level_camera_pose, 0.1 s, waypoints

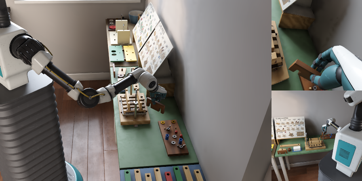R 144 1013 1355, 0 100 0, 65 0 76, 8, tips 15 36 125, 24 58 125, 6 59 125, -10 42 56, -22 42 51. Base. Camera 1195, 2 57 82, 100 -3 0
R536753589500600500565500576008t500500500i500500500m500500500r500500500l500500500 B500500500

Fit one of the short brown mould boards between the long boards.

R530748606500600500545500589000t501510497i499494498m500495498r500499501l501499501
